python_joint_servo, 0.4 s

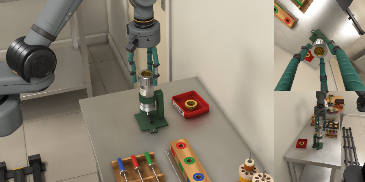R joints 11 -35 38 97 -14 52 -77, 573 128 191, 0 0 -100, -100 6 0, 68. Torso joints 864. Camera 230 -1125 1031, 20 80 -57, 96 -27 -5
arm.servo_j([0.194, -0.609, 0.658, 1.701, -0.236, 0.912, -1.342])
arm.gripper.move(0.068)
torso.move(0.864)

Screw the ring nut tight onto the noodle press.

arm.servo_j([0.235, -0.666, 0.670, 1.677, -0.244, 0.929, -2.016])
arm.gripper.move(0.048)
